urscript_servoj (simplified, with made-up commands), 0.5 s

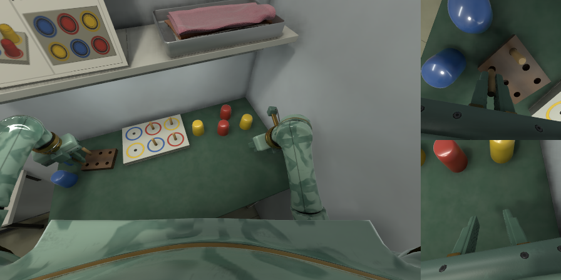R joints 7 6 -10 123 53 -124 37, 420 -180 101, 39 15 -91, 35 -94 0, 40. L joints 3 47 9 95 88 -120 78, 361 508 63, 0 0 -100, 64 -77 0, 11. Torso joints 383. Base. Head 0 58. Camera 120 0 605, 53 0 -85, 0 -100 0
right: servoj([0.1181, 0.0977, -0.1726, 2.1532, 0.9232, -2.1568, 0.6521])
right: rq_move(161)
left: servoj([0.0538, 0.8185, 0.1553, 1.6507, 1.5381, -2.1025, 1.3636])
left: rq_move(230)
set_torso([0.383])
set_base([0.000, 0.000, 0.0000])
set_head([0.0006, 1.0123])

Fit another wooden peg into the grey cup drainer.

right: servoj([0.1168, 0.0995, -0.1734, 2.1501, 0.9205, -2.1502, 0.6493])
left: servoj([0.2183, 0.8004, 0.0063, 1.6449, 1.5773, -2.1885, 1.5114])
left: rq_move(255)
set_torso([0.384])
set_base([0.000, 0.000, 0.0001])
